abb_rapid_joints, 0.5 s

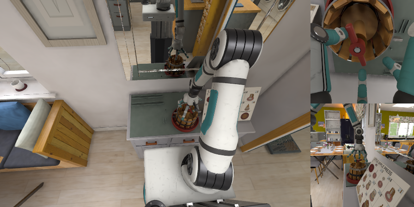R joints 14 38 117 1 25 -55, 503 -106 201, 0 0 -100, 76 65 0, 83, tips 0 -49 147, 112 -37 130, 29 40 147, -29 40 147, -113 -37 129. Torso joints 929. Base. Camera 13 179 1017, 55 -5 -83, -9 -100 0
MoveAbsJ [13.6,38.0,117.1,0.7,24.7,-55.1], vmax, fine, tool0;
g_MoveTo 82.7;
Set_thumb [0.0,-48.8,146.6];
Set_index [112.2,-36.6,129.8];
Set_middle [29.1,40.4,146.7];
Set_ring [-28.9,40.2,146.8];
Set_little [-112.8,-36.8,129.1];
Set_torso [929.1];
Set_base [0.0,0.0,0.0];

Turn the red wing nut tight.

MoveAbsJ [5.4,38.3,116.7,0.0,24.9,-56.9], vmax, fine, tool0;
g_MoveTo 84.1;
Set_thumb [0.0,-51.0,146.6];
Set_index [112.3,-36.4,129.9];
Set_middle [29.2,40.8,146.8];
Set_ring [-29.0,40.5,146.9];
Set_little [-112.5,-36.6,129.4];
Set_base [-0.1,0.1,0.0];
